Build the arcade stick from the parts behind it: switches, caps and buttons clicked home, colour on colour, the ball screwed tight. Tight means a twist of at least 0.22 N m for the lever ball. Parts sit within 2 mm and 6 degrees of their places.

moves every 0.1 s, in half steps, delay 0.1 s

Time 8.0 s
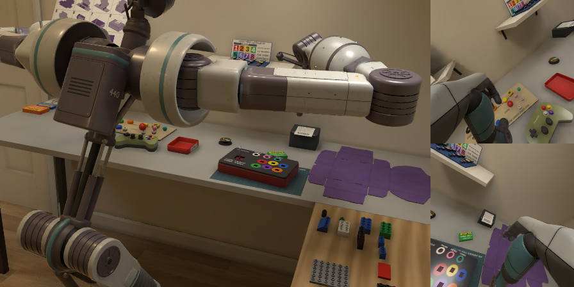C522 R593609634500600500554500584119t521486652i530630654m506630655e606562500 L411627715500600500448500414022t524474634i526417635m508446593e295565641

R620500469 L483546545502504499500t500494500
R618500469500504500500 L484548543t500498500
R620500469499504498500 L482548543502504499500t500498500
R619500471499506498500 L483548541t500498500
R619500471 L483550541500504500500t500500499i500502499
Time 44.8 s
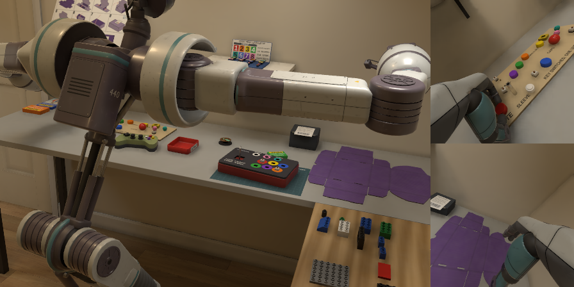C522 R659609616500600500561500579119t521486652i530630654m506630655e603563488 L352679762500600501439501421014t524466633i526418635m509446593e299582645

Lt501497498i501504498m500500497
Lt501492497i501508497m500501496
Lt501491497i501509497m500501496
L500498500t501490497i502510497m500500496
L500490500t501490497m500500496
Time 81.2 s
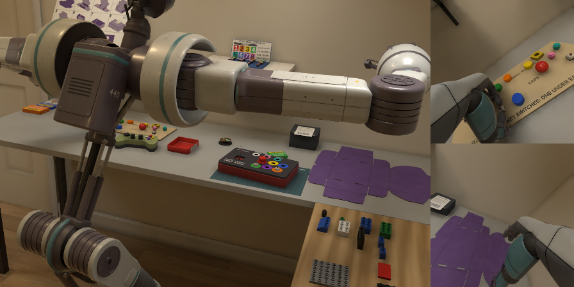C522 R659609616500600500561500579119t521486652i530630654m506630655e603563488 L383679749500600500460500408009t524463633i526420635m509446592e302575650

hold
hold
hold
Lt500499500i500504500
Lt500498500i500505500
Lt500498500i500505500
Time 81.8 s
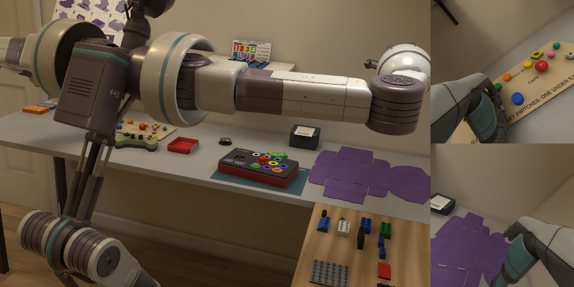C522 R659609616500600500561500579119t521486652i530630654m506630655e603563488 L383679749500600500460500408008t524462633i526422635m509446592e302576650

Lt500497500i501505500
Lt500497500i501505500
Lt500497500i501505500
Lt500498499i500502498m500500499
Lt501495497i501505496m500500496
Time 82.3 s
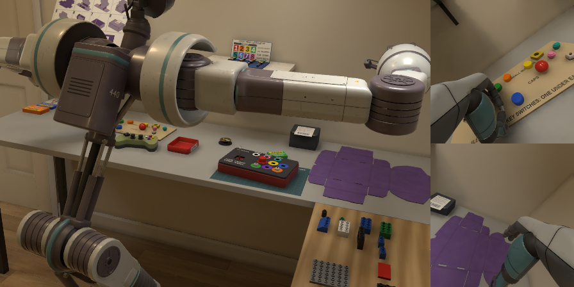C522 R659609616500600500561500579119t521486652i530630654m506630655e603563488 L383679749500600500460500408002t524460633i527428636m509446592e302575650

Lt501491496i501508495
Lm500500496
L500496500t502491497i502509497m500500496
L500486500m500500496
L502470499i502509496m500500496
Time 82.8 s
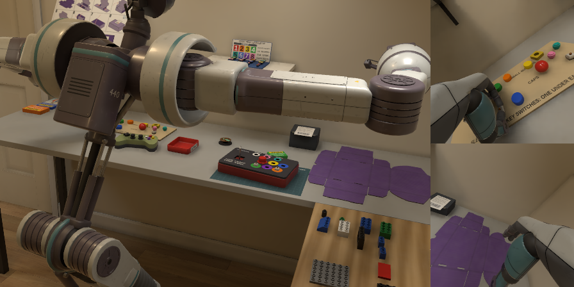C522 R659609616500600500561500579119t521486652i530630654m506630655e603563488 L383678749500600500460500408001t524459633i527429635m509446586e302575650

L503450497t501491496m500500496
L510430493
L519412486m500500496
L542410472500502500500
L562422457
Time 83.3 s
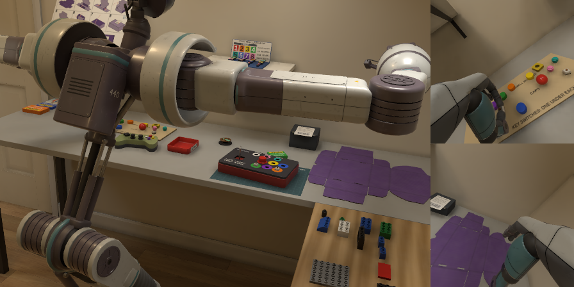C522 R659609616500600500561500579119t521486652i530630654m506630655e603563488 L386663748500600501460501408001t524458633i528429635m509445580e299572647

L583446445498502501500t502491496m500499499
L594472437
L599490435
L601500435e528514535
L601502435500502500500e533516540
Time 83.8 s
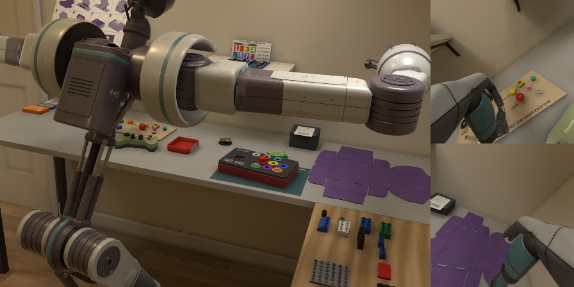C522 R659609616500600500561500579119t521486652i530630654m506630655e603563488 L407653733500600500460500409001t524458633i528429635m509445579e301572649

L601500433e536520541
L600500431e542520546
L601500433498502501500
L601500435
L601502433
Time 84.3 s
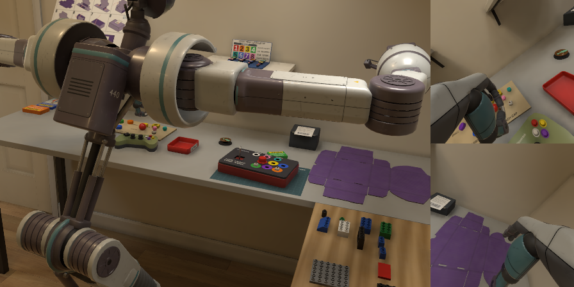C522 R659609616500600500561500579119t521486652i530630654m506630655e603563488 L432653716500600500458500409001t524458633i528429635m509445579e310577659

L602500432
L602500432500502500500e577532558
L602500432e587532559
L601500433e593532557
L601500433e601536554
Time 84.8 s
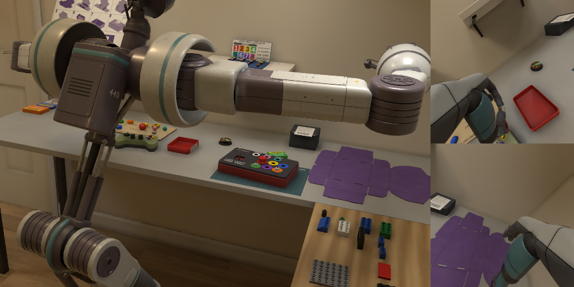C522 R659609616500600500561500579119t521486652i530630654m506630655e603563488 L457653699500600500458500409001t524458633i528429635m509445579e328585673

L601502433500502500500e606536551
L601500433e613536546
L601500433e619538540
L601500433e624536535
L601500433501502502500e629530531
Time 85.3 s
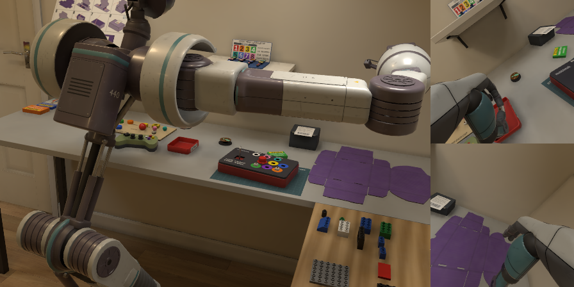C522 R659609616500600500561500579119t521486652i530630654m506630655e603563488 L482653682500600500457500410001t524458633i528429635m509445579e355594685

L601502433t503491496e631528524
L602500432e633526517
L602500432e633526509
L600498431e631522503
L600500431502502499500e628522495
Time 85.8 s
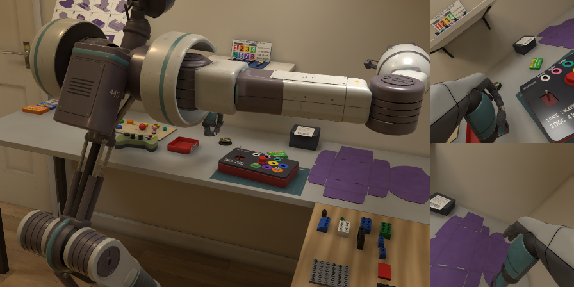C522 R659609616500600500561500579119t521486652i530630654m506630655e603563488 L507653665500600500457500410001t525458633i528429635m509445579e388601690

L601500433e628520487
L601500433e626518480
L601498433e624514474
L600500431e620512469
L601504433e617510465
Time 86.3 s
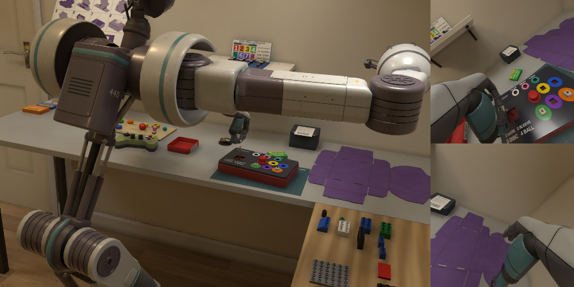C522 R659609616500600500561500579119t521486652i530630654m506630655e603563488 L532653648499600500456500410001t525458633i528429635m509445579e420606686

L597514436499502498500e609512460
L592530438e595520456
L572546450e572526456
L548558466e544528465
L524558484
